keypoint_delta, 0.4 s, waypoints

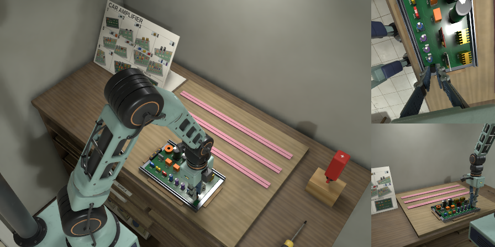R 30 1099 615, 0 100 0, 64 1 77, 16. Base. Camera 1170, 0 77 64, 100 0 0

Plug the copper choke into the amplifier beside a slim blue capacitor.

R500506500505500506494500493 B500500500
